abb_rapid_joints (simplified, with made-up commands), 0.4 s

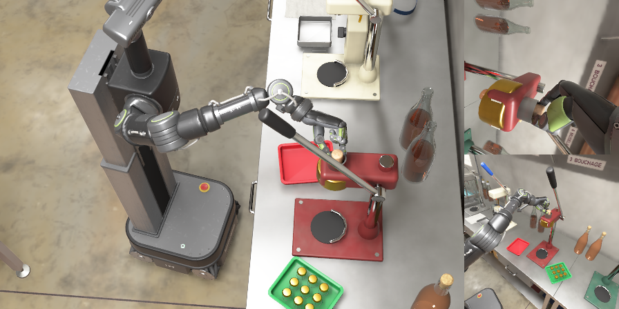R joints 139 24 56 68 -102 -61 -2, 663 -162 478, 42 -71 -56, 88 47 6, 14, tips 15 30 113, 19 69 113, 6 51 62, -12 48 55, -26 46 51. Torso joints 845. Camera 763 -991 1916, -21 45 -86, 95 30 -8
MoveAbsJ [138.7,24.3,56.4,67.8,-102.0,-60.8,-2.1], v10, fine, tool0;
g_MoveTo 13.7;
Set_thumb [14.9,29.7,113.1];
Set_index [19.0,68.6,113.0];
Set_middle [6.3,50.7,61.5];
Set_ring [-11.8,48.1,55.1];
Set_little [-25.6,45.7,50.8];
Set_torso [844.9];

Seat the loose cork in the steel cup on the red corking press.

MoveAbsJ [138.1,24.5,56.1,67.8,-101.5,-60.5,-2.1], v20, fine, tool0;
g_MoveTo 0.2;
Set_thumb [22.9,54.7,103.1];
Set_index [21.5,49.2,108.8];
Set_middle [6.4,50.7,61.4];
Set_ring [-11.8,48.2,54.9];
Set_little [-25.4,45.8,50.9];
